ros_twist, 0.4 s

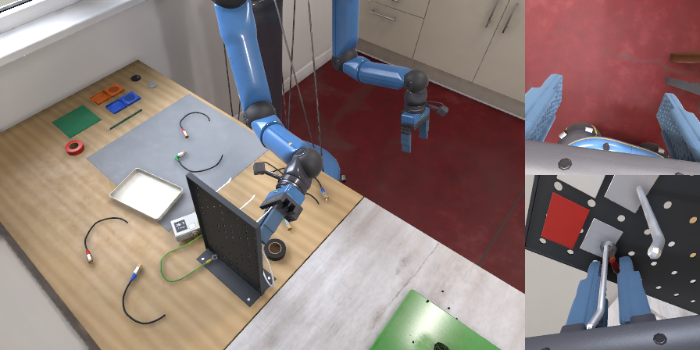R 672 -495 991, 45 -89 -8, -57 -22 -79, 16. L 502 237 729, 31 1 -95, 18 -98 5, 94. Base. Camera 1057 -706 1700, -56 33 -76, 53 85 -3

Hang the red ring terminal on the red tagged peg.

right_twist: {linear: {x: 0.000, y: 0.005, z: -0.001}, angular: {x: 0.00, y: 0.00, z: 0.02}}
right_gripper: {position: 0.056}
left_twist: {linear: {x: 0.000, y: 0.000, z: 0.000}, angular: {x: 0.00, y: 0.00, z: 0.00}}
left_gripper: {position: 0.094}
cmd_vel: {linear: {x: 0.000, y: 0.000}, angular: {z: 0.000}}
